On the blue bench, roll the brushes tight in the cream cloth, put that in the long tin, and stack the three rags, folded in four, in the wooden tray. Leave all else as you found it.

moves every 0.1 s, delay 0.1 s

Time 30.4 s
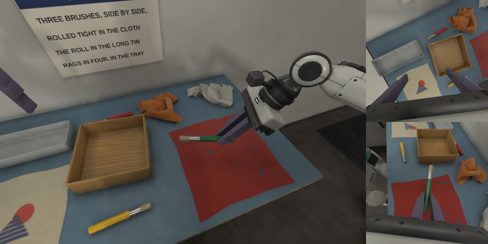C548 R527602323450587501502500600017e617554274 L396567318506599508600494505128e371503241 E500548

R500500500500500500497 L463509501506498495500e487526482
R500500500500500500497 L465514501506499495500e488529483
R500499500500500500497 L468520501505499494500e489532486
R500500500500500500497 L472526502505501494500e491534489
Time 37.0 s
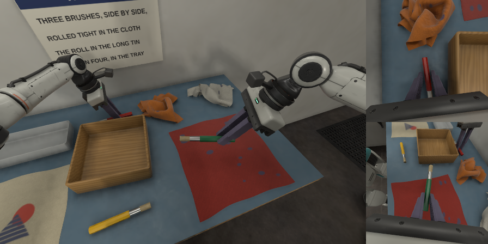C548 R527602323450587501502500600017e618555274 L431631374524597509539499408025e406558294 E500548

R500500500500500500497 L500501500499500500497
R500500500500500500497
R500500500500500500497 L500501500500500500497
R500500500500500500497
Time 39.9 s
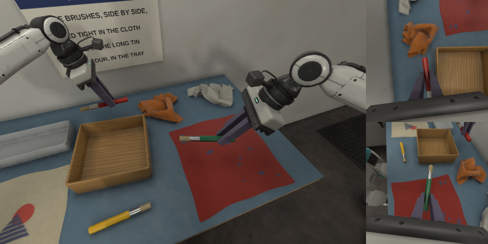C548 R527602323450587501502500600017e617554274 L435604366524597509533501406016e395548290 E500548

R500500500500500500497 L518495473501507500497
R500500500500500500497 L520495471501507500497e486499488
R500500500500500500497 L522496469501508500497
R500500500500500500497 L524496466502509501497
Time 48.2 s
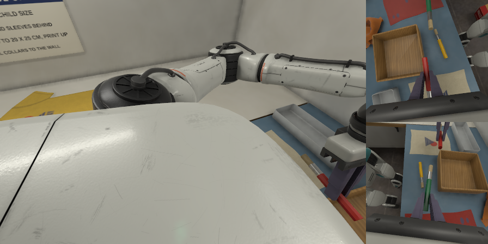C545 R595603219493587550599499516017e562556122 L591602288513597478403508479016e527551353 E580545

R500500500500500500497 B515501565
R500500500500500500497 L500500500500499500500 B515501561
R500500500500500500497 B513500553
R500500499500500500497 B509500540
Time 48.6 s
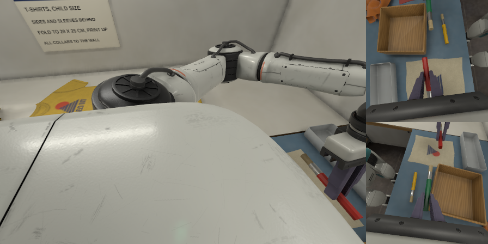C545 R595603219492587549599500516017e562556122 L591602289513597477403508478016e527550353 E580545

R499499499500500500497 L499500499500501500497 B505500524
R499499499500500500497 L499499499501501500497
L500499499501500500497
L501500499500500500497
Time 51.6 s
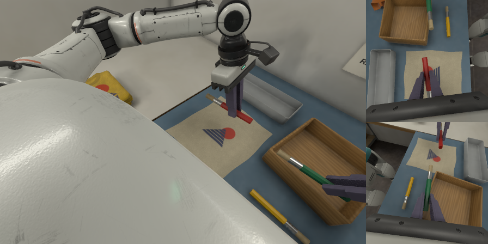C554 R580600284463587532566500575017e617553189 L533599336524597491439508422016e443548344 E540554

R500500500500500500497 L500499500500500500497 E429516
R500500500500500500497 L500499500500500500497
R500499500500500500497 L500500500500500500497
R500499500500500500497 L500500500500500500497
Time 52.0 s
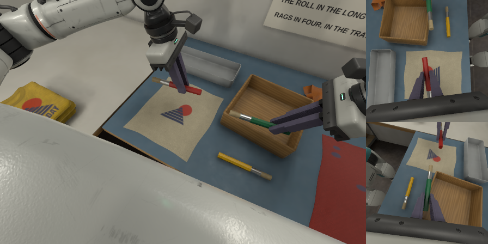C558 R561599307455587520540500592017e625552228 L500598342526597499465508407016e411546323 E523558

R500500500500500500497 L500500500500500500497
R500500500500500500497 L500500500500500500497
R500500500500500500497 L500500500500500500497
R500500500500500500497 L500500500500500500497
R493500500500501500497 L498507496499502500497
R480500500500503501497 L494519490498505501497
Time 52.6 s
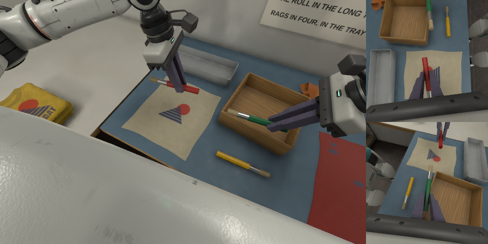C558 R560599308455587519539500592017e625552229 L499598342526597499466508406016e411546322 E522558

R472501500500504501500 L490527487497506501497
R471501500500504500500 L490528486497506501497
R472501500501504500500 L492526487497506501497
R475501500501503501500 L493524489497505501497
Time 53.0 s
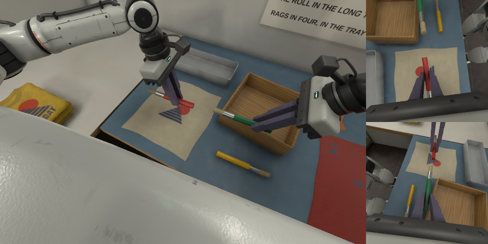C558 R548599308456587522545500590017e623553233 L495610336524597492457503410016e408550320 E522558

R477502500500502501500 L494521492498504500497
R480502499500502501500 L496518494499503500497
R482502499 L497515496499501500500
R484502499 L499512498
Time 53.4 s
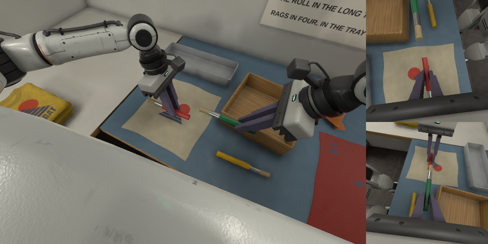C558 R538600308456586524548500588017e620555238 L493619333523597488452500412016e406554318 E522558

R485503499500500500497 L499511500
R486503500500500500497 L500511500500500500497
R488503500500500500497 L500510499500500500497
R489504499500500500497 L500509499500500500497
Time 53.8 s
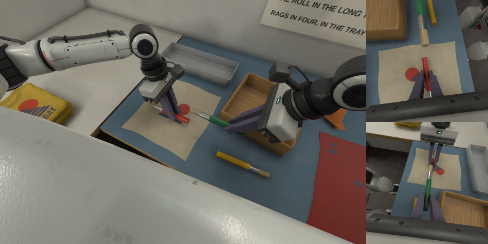C558 R532602308456586524548500588017e617557242 L493624332523597488452500412016e406556317 E522558

R489505499500500500497 L500508500500500500497
R490505500500500500497 L500506500500500500497
R492505499500500500497 L500504500501500500497
R495505499500500500497 L500503500501500500497
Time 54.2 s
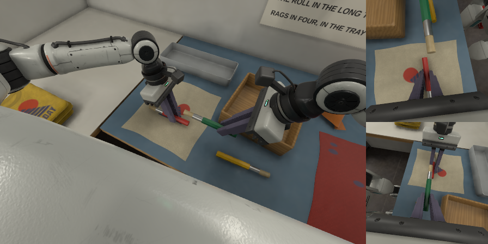C558 R527604308456586524548500588017e615558245 L493627332523597488452500412016e406557317 E522558

R496504499500500500497e499499502 L500502500
R498502500500500500497 L500501500500500500497
R500500500500500500497 L500500500499500500497
R501500500500500500497 L500500500499500500497
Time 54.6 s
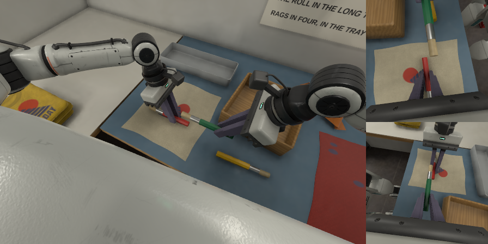C558 R526605307456587524548500588017e614558246 L493628332523597488452500412016e406558317 E522558

R500500500500500500497 L500500500500500500497
R500500500500500500497 L500500500500500500513
R500500500500500500497
R500500500500500500497
R500500500500500500497
R500500500500500500497
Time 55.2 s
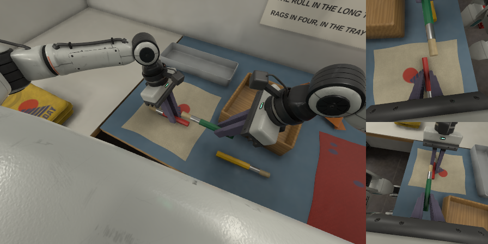C558 R526605307456587524548500588017e614558246 L493628332523596487452500412020e406558317 E522558

R500500500500500500497
R500500500500500501497
R500499500500500501497
R500499500500500500497
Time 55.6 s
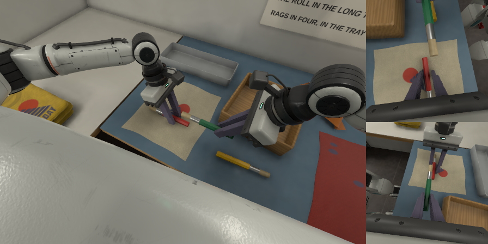C558 R526605307456586524548500588017e614559246 L493628332523596487452500412029e406558317 E522558

R500500500500500500497
R500501500500500500497
R498502501500500500497 L499496500
R493504502500500500497 L499488500
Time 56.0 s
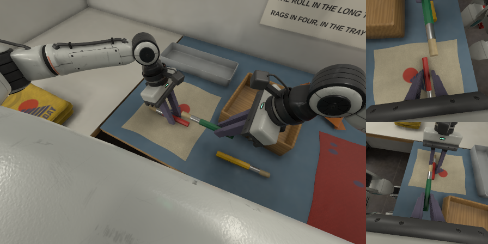C558 R526605307456586524548500588017e615559246 L493628332523596487452500412029e406558317 E522558

R489506503500500500497 L498484501500500500503
R487507505 L497484502
R485507506 L496485502500500500504
R484508506500500500497 L495487502e495491500
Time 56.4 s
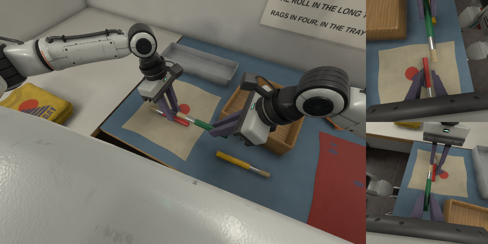C558 R521608309456586524548500588017e611560249 L492622333523597488452500412029e405556317 E522558

R481509508501500500497 L492489504500500500508
R477509511501500500497 L487491506
R471509514 L480492508499500498508
R467510516 L474493510498500497500
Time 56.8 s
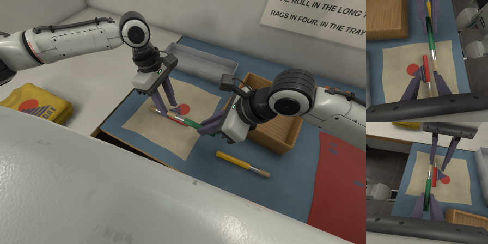C558 R513612313456586524548500588017e605563255 L488617334523597488452500412042e402552316 E522558

R465511518 L473493508497500496508
R465511519 L473494507497500496500
R470510516 L477496506498500496509
R478510512 L483498504499500497500
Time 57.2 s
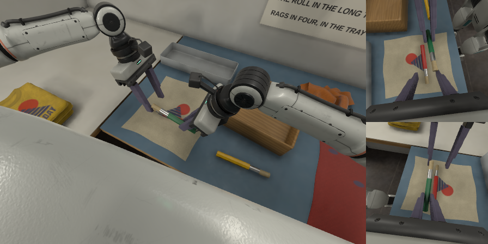C558 R499617320456587523547500588017e592566265 L475614339527595485452500412057e392549310 E522558

R488511507 L489499503499500499500
R495511503 L495500501
R499510501
R500510500e500501499 L499501499
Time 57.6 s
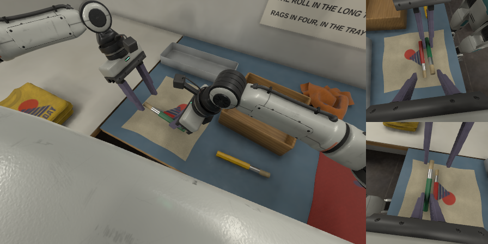C558 R492622323456586524548500588017e585568267 L470613341530594484452500412066e389548307 E522558

R500510500 L500502499
R500509500 L500503499
R500509500 L500503500
L500502500
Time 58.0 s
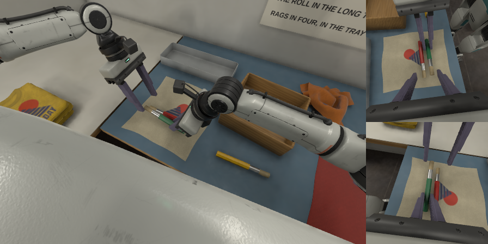C558 R492626324456586525548499588017e585570267 L470614340530594484452500412066e389548307 E522558

hold
hold
hold
R501502499498500498500
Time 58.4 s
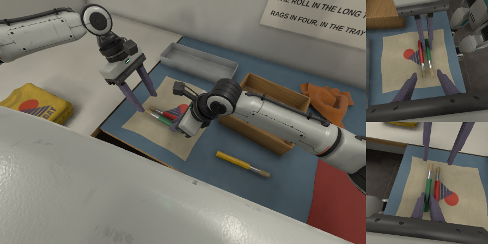C558 R491627324456586525548499588017e585570267 L470614340530594484452500412066e389548307 E522558

R501502499497500496500
R500502500497500495500
R500501500498500495500
R500500500499500497500
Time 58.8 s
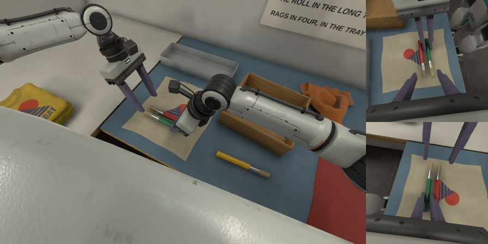C558 R492627324461590521548500588017e582569269 L470614340530594484452500412066e389548307 E522558

R500500500
hold
hold
R500500500500500500510
R500500500500500500505
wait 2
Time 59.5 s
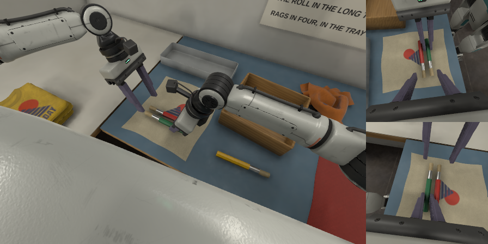C558 R492628324462590521548500588017e581568270 L470614340530594484452500412066e389548307 E522558

hold
hold
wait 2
R501493500
R501486499
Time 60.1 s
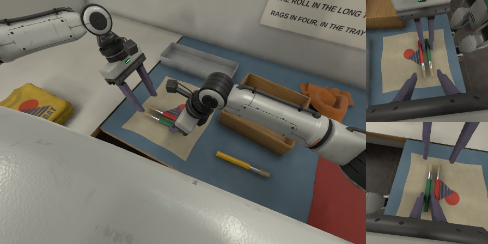C558 R492627323462590520548500588022e581567270 L470614340530594484452500412066e389548307 E522558

R502484499
R503485499
R503487498
R503491498500500500503
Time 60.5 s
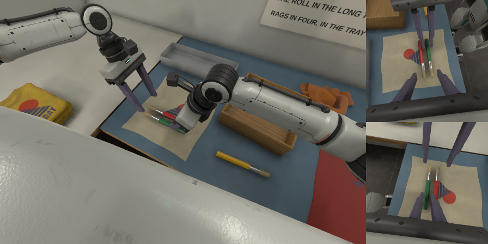C558 R493620323462590521548500588022e583564270 L470614340530594484452500412066e389548307 E522558

R504493498499501500500
R505494497498502500500
R506495496498503500500
R507496496498505500500 L501500499
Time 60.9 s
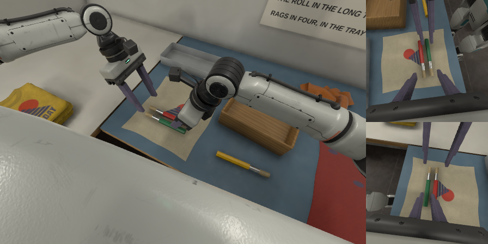C558 R494618322463591520549501587025e584564270 L470614340530594484452500412066e389548307 E522558

R507496496497507500500 L502500499
R508496495496508500503 L502500499
R509497494495509500500 L502501499
R510497494495510500500 L502501499
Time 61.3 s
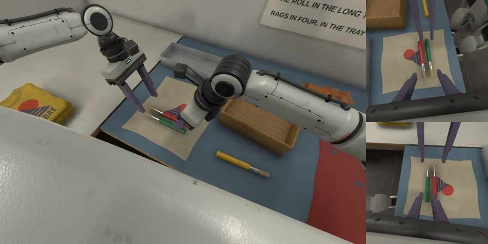C558 R498616320465591520557505582028e586563269 L470614340530594484452500412066e389548307 E522558

R510497493494511500500 L502500498
R510497493494513500503 L503500498501500501500
R511497493494514500500 L503500499
R511497492493514499500 L503500499
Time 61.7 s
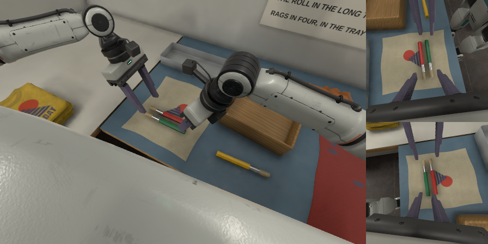C558 R502614317468593518571511570031e589563268 L471615339529594484452500412066e390549308 E522558

R511497492493515499500 L503501498
R511498492494515500503e506497498 L503501498
R512498492494516500500 L503501498
R512498493494516499500 L503500498500500501500
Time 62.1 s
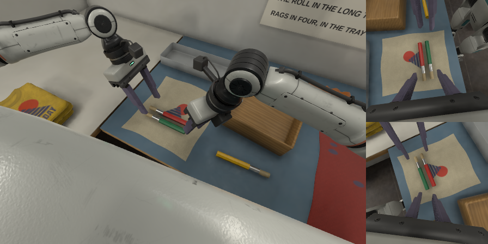C558 R507613313472595516585517550034e591562267 L473615338529594484452500412066e390549308 E522558

R511498492494516499500 L503500498
R511499492494516500503 L503501498
R511499493494516500500 L503501498
R510499493494516499500 L504501498501500500500
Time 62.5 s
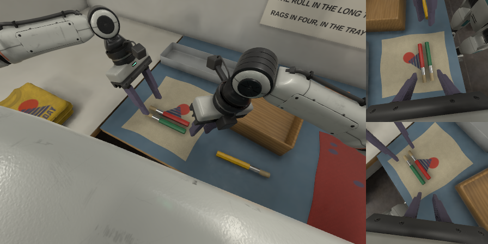C558 R512612310476596513595520525037e593563266 L474615338528595484452500412066e391549309 E522558

R510499493495516499500 L503501499501500501500
R510500494495516500503 L503501499
R509500495496515500500 L503500499
R508500494496514500500 L503500498
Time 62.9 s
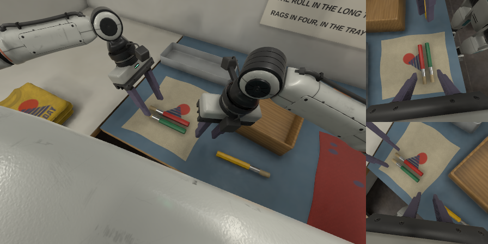C558 R517612307480597511598521499040e595563264 L475615337527595485452500412066e392550309 E522558

R507500495496514500500 L503501498
R507500496496514500500 L503501499
R507500496497514500500 L502501499
R507500495497515500500 L502501498500500501500
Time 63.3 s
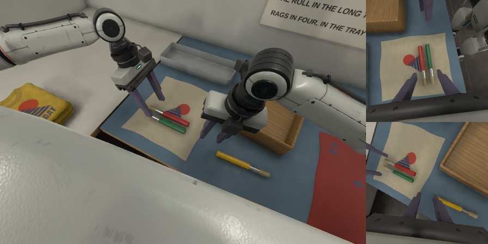C558 R520612305482598510595520476040e596564263 L477616336527595485452500412066e393550310 E522558

R508501495496516499500 L503501498
R508501495496516500500 L504500498
R507501495497517500500 L503501498501500500500
R508500495497518500500 L503501498
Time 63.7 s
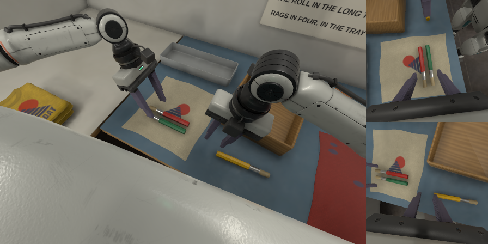C558 R524612302484598508586518453040e597566261 L478616335526595485452500412066e394551311 E522558

R508500496496518500500e504500497 L503501498500500501500
R508501496496518500500 L504501499
R508502496497518500500 L503501499
R507501495497518500500 L503501498
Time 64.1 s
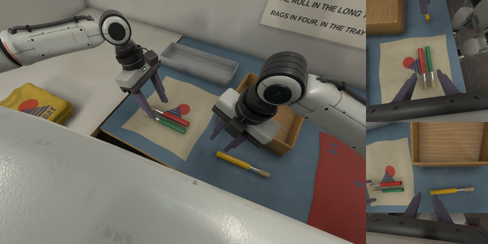C558 R527612300487599507570515430040e599567259 L480616335526596486452500412066e395551311 E522558

R507501495497518499500e503499498 L504502498
R507501496497519499500e508491499 L504502498501500501500
R507501496497519500500e507493498 L503501498
R507501495497518500503e504499497 L503501498
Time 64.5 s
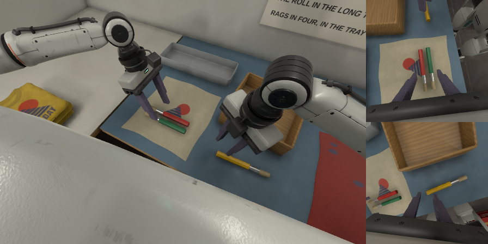C558 R530613298489599506547511412040e601566258 L481617334525596486452500412066e396552312 E522558

R506502495497518500500 L503501498
R507502496497518500500 L503502498e502498502
R507502496498517500500 L503502499
R506502496498516500500 L504501499500500501500
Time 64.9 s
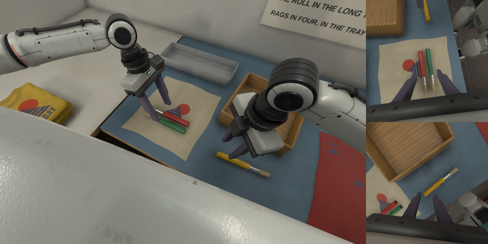C558 R534613296491599505520507402043e602566256 L482618333525596487452500412066e397552313 E522558

R505502497498516499500 L503501498
R506502497498516499500 L503502498
R505502497499515500500 L503502498
R505502497499514500500 L503502499
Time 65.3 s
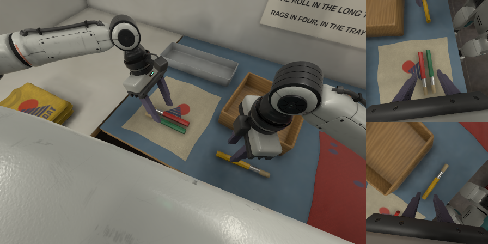C558 R536614295493600504495504400043e603568254 L484618332524596487452500412066e398552314 E522558

R505502497498513499500 L503502499501500500500
R504502497498512499500 L503502499
R503502498499511500500 L502502498500500501500
R504503498499510500500 L502502498
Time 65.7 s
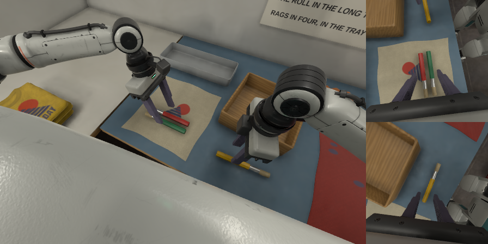C558 R538615293494600503474501403043e603570253 L485619332524596488452501412066e399552314 E522558

R503503498499509500500e496510495 L503502499
R502502499500507500500e491519493 L503503499
R502503499500506499500e488522493 L502503499
R502504499499505499500e489519494 L501503499
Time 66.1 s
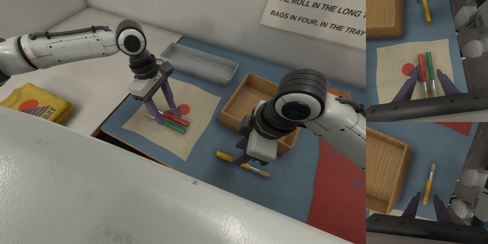C558 R539616293494600503461501408043e601575251 L486621331523597487452500412066e400553315 E522558

R501503499500503500500e493512496 L502503499
R501503499500502500500e497507497 L502503499
R501505500 L502503499
R500507500 L501504499
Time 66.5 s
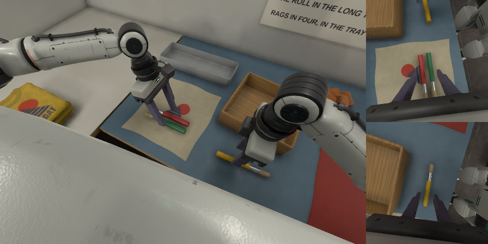C558 R540617292495600503456500410043e598581248 L487622330523597487452500412066e401554315 E522558

R500510500 L501506499
R500512500 L502507499
R500513500 L502507499
R500514500500500500497 L501508500
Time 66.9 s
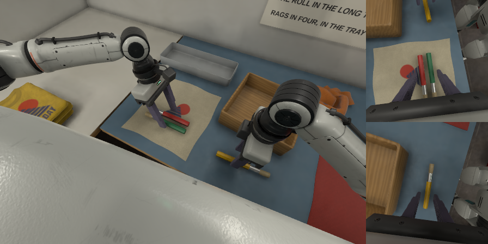C558 R540622292495600503456500410043e598582247 L488624330523597487452500412066e401555315 E522558

R500516500 L501508500
R500515500 L501507500
R500508500 L500505500
R500502500
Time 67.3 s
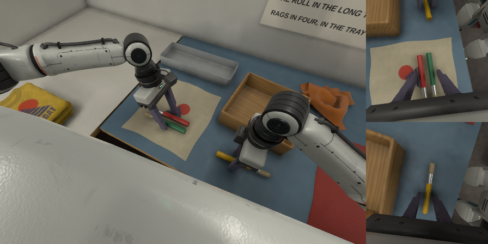C558 R540628292495600502456500410040e598584244 L488627330523597487452500412066e402556315 E522558

hold
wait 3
R500500500500500500497 L500500500500500500497
hold
hold
